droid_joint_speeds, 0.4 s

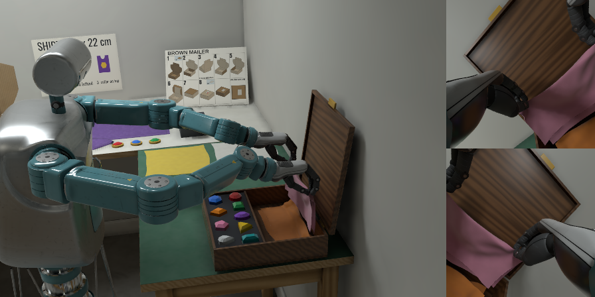R joints 96 37 -90 79 29 -46 69, 748 -222 182, 49 0 -87, 87 0 49, 0, tips 16 44 122, 22 56 125, 4 54 123. L joints 93 -3 -84 52 20 -58 73, 748 -29 184, 50 0 -87, -87 1 -50, 0, tips 17 -43 123, 22 -56 125, 5 -52 124. Torso joints 269. Base. Camera 342 -1460 899, 13 90 -41, 99 -16 -5

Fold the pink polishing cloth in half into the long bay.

[-0.07, -0.02, 0.01, -0.06, -0.06, 0.06, 0.02, 1.00, 0.000, 0.000, 0.000, 0.000, 0.000, 0.000, 0.000, 0.000, 0.000, -0.05, -0.06, -0.01, -0.12, -0.05, 0.08, 0.02, 1.00, 0.000, 0.000, 0.000, 0.000, 0.000, 0.000, 0.000, 0.000, 0.000, 0.000, 0.000, 0.000, 0.000]
